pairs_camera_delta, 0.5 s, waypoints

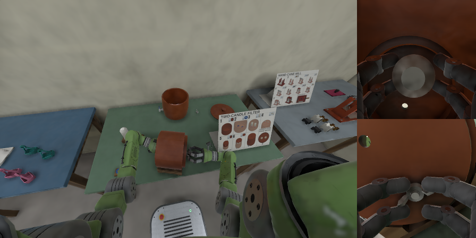R 59 218 758, -99 -9 7, 9 -22 97, 11, tips 18 -14 131, 18 14 131, -18 13 131, -18 -16 132. L -45 208 766, 91 39 17, 13 -63 76, 40, tips 19 27 146, 18 -29 146, -18 -30 146, -18 28 146. Base. Head -10 50. Camera 801, 0 -64 -77

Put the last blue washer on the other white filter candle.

R: position x=+37 y=+2 z=-3 rotation rx=-0.1 ry=-0.1 rz=-0.1 grip=+30 thumb thumb_x=+0 thumb_y=-15 thumb_z=+1 index index_x=+0 index_y=+15 index_z=+0 middle middle_x=+0 middle_y=+15 middle_z=+0 ring ring_x=+0 ring_y=-14 ring_z=-2 | L: position x=-62 y=-1 z=+2 rotation rx=+0.0 ry=-1.6 rz=-2.0 grip=+12 thumb thumb_x=-1 thumb_y=+7 thumb_z=+1 index index_x=+0 index_y=-5 index_z=+1 middle middle_x=+0 middle_y=-5 middle_z=+1 ring ring_x=+0 ring_y=+6 ring_z=+1 | base forward=+0 left=+0 turn_left=+0.0
